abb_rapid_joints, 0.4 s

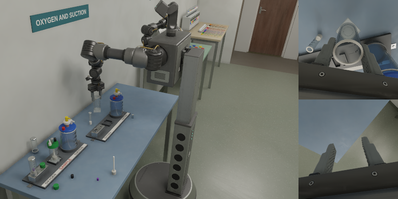R joints 113 66 -120 135 -77 0 -72, 359 -398 284, -1 0 -100, 75 -66 0, 52. L joints 94 10 -127 89 -54 4 -39, 530 125 154, 0 0 -100, -47 -88 0, 50. Torso joints 882. Base. Camera -400 1608 1052, 30 -84 -46, -93 -36 6
T_ROB_R: MoveAbsJ [112.6,65.9,-120.2,135.0,-77.1,0.1,-71.7], vmax, fine, tool0;
T_ROB_R: g_MoveTo 52.1;
T_ROB_L: MoveAbsJ [93.9,9.8,-127.0,89.1,-53.5,4.2,-38.8], vmax, fine, tool0;
T_ROB_L: g_MoveTo 49.5;
Set_torso [882.0];
Set_base [0.0,0.0,0.0];

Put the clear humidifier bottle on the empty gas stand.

T_ROB_R: MoveAbsJ [111.4,65.8,-120.6,134.5,-76.4,-1.1,-72.1], vmax, fine, tool0;
T_ROB_L: MoveAbsJ [93.6,22.4,-124.4,112.0,-57.6,-8.8,-55.5], vmax, fine, tool0;
T_ROB_L: g_MoveTo 45.9;
Set_torso [889.2];
